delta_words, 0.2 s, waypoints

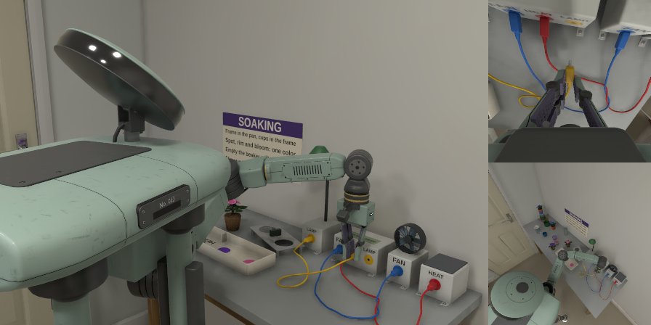R 294 512 1125, 0 100 1, 77 1 -64, 13. Base. Camera 603, 0 23 97, 100 0 0

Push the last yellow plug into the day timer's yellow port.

R right 18 down 25 away 24 cw 6 tipright 1 close 13 B500500500
